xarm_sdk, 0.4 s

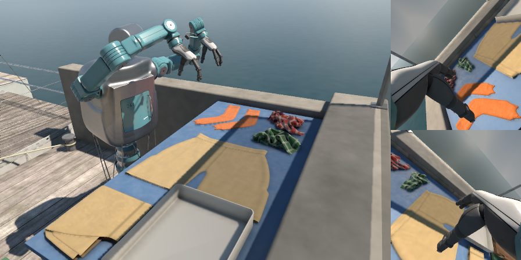R 467 66 398, 0 0 -100, 100 0 0, 96, tips 15 -12 123, 21 106 124, 4 106 125. L 343 408 370, 0 0 -100, -100 0 0, 96, tips 15 12 123, 21 -106 124, 4 -106 125. Base. Camera 1258 -891 752, -56 70 -46, 79 61 -3
right.set_servo_cartesian([467.4, 66.5, 398.0, -179.9, 0.0, 89.9])
right.set_gripper_position(850)
right.move_thumb(15.0, -12.0, 123.1)
right.move_index(21.2, 105.6, 124.3)
right.move_middle(4.0, 106.3, 125.3)
left.set_servo_cartesian([343.3, 408.4, 370.5, -179.8, -0.1, -90.0])
left.set_gripper_position(850)
left.move_thumb(15.1, 12.0, 123.1)
left.move_index(21.2, -105.7, 124.2)
left.move_middle(4.1, -106.2, 125.3)
base.move(0.0, 0.0, 0.0)

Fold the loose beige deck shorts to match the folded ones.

right.set_servo_cartesian([468.2, 66.9, 397.8, -179.9, 0.0, 90.0])
left.set_servo_cartesian([344.2, 408.8, 370.3, -180.0, -0.1, -90.0])
base.move(96.0, -54.9, 10.4)
